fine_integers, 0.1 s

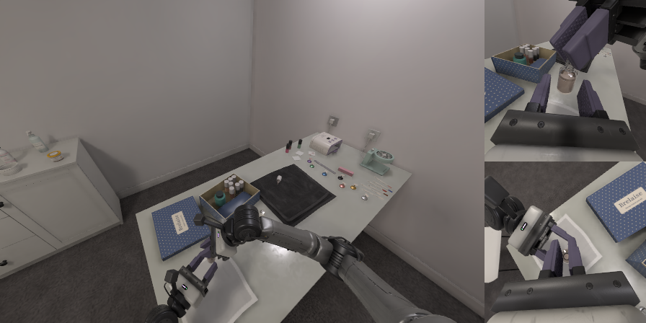R 492 -106 236, 33 62 -71, 88 -47 1, 13. L 484 -93 180, 37 -93 0, -93 -37 0, 46. Base. Camera 230 -51 768, 64 -46 -61, -58 -81 0
49225,-10563,23576,-22170,-13413,-9195,1287,48392,-9304,17985,14797,-10033,14878,4600,0,0,0

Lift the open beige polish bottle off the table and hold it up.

49223,-10579,23598,-22166,-13413,-9195,1100,48956,-10720,17994,14811,-10030,14880,4600,-1,0,0
